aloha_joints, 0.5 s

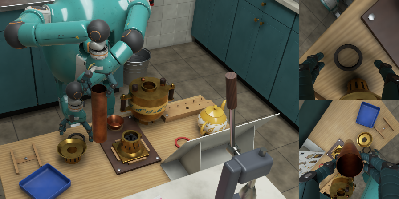R joints 118 54 -71 78 104 -103 -172, 548 -146 370, 0 1 -100, -71 -70 -1, 46, tips 0 -31 145, 12 33 147, -12 31 146. L joints 117 -2 -109 69 -73 56 134, 374 -185 33, -1 -1 -100, 71 71 -2, 116, tips 0 67 146, 12 -66 147, -12 -66 147. Torso joints 439. Base. Camera 1563 -532 1163, -69 40 -60, 45 89 7
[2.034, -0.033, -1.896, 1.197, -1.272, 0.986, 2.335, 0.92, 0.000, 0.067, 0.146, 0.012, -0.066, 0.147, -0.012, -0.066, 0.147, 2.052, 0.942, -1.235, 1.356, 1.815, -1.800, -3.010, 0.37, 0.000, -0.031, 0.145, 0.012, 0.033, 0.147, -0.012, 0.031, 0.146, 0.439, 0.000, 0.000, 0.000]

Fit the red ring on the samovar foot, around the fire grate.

[2.111, 0.197, -1.838, 1.324, -1.217, 1.061, 2.220, 0.67, 0.000, 0.054, 0.146, 0.012, -0.045, 0.147, -0.012, -0.044, 0.147, 2.053, 0.942, -1.234, 1.356, 1.816, -1.802, -3.010, 0.25, 0.000, -0.004, 0.136, 0.012, 0.009, 0.141, -0.012, 0.008, 0.140, 0.439, 0.000, 0.000, 0.000]
